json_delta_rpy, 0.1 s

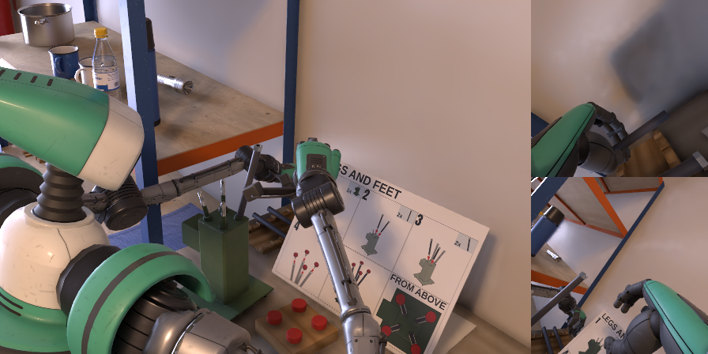R 531 -124 345, 53 47 -70, 58 41 71, 44, tips 15 17 124, 24 76 125, 6 76 125, -10 40 67, -21 39 60. L 830 108 61, 27 -7 -96, -95 16 -27, 10, tips 15 -35 125, 23 -60 125, 6 -60 125, -10 -42 56, -22 -41 51. Base. Camera -284 -741 897, 66 58 -48, 66 -75 1

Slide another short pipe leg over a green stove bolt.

{"left": {"position": {"x": -3.5, "y": -0.6, "z": 4.1}, "rotation": {"roll": -0.7, "pitch": -0.2, "yaw": 1.0}, "grip": 0.00}}
